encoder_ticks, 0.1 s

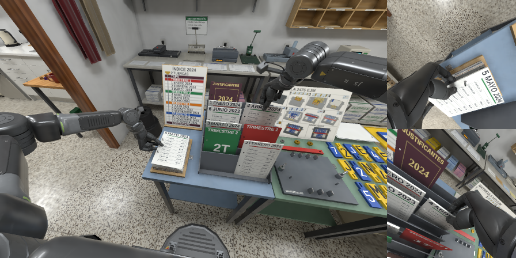R joints 112 42 -106 87 -95 69 -133, 564 -223 276, -14 0 -99, 99 -1 -14, 0, tips 16 39 124, 23 53 125, 7 52 125, -10 40 60, -21 40 54. L joints 88 57 -111 91 107 -60 124, 459 242 59, 5 -82 -57, 12 -56 82, 0, tips 15 -39 125, 25 -53 126, 6 -54 126, -10 -43 56, -22 -41 51. Torso joints 376. Base. Head 8 45. Camera 73 12 600, 70 10 -71, 14 -99 0
3327,2524,837,3037,971,2833,540,0,16,39,124,23,53,125,7,52,125,-10,40,60,-21,40,54,3052,2691,785,3086,3268,1370,3454,0,15,-39,125,25,-53,126,6,-54,126,-10,-43,56,-22,-41,51,376,0,0,2048,2140,2560

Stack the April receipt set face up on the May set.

3355,2522,852,3030,982,2858,529,0,18,61,115,21,42,121,5,41,120,-10,40,58,-21,41,53,3051,2691,784,3086,3265,1371,3457,0,15,-38,125,25,-53,126,6,-55,126,-10,-44,55,-21,-40,52,375,0,0,2048,2139,2560
